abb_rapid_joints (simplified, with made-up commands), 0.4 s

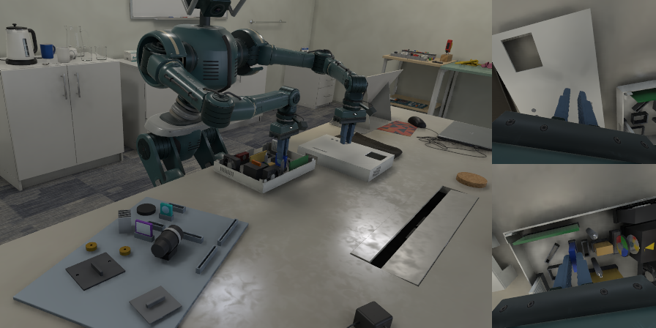R joints 73 8 -87 95 -107 93 88, 385 45 65, 1 -1 -100, -2 -100 1, 11. L joints 84 49 -90 90 86 -86 15, 509 273 104, 1 1 -100, -44 -90 -1, 16. Torso joints 332. Base. Camera 1093 -1048 578, -57 72 -40, 76 64 7
T_ROB_R: MoveAbsJ [73.0,7.9,-86.9,95.4,-107.3,92.6,87.9], v10, fine, tool0;
T_ROB_R: g_MoveTo 10.8;
T_ROB_L: MoveAbsJ [84.3,49.2,-89.8,89.5,85.8,-85.7,14.5], v10, fine, tool0;
T_ROB_L: g_MoveTo 15.8;
Set_torso [331.9];
Set_base [0.0,0.0,0.0];

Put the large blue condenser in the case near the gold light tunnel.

T_ROB_R: MoveAbsJ [72.5,7.9,-87.5,95.1,-107.9,91.9,87.7], v20, fine, tool0;
T_ROB_R: g_MoveTo 8.5;
T_ROB_L: MoveAbsJ [84.3,49.1,-89.8,89.5,85.8,-85.7,14.5], v10, fine, tool0;
Set_base [0.0,-0.1,0.0];
